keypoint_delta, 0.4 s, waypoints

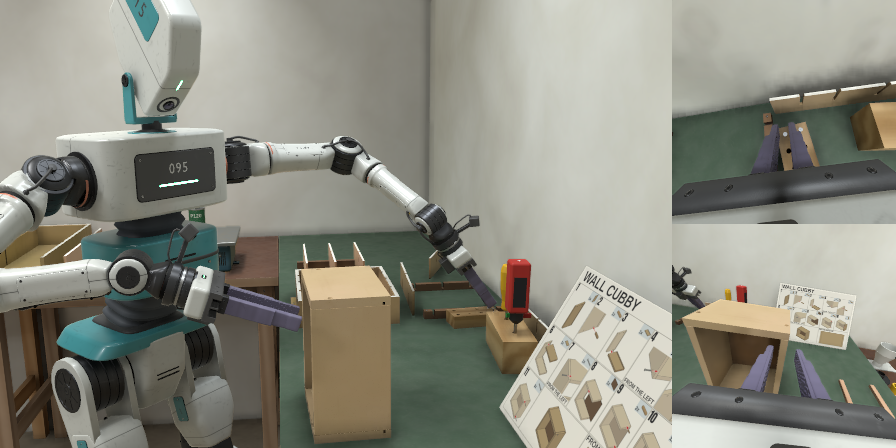R -78 355 1023, 93 34 12, 13 0 -99, 40. L 374 525 1615, 57 82 3, 6 0 -100, 18. Base. Camera 577, 0 20 98, 100 2 0

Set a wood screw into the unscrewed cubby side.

R500500500500500500500500500 L500501500499501518501500482 B500500500
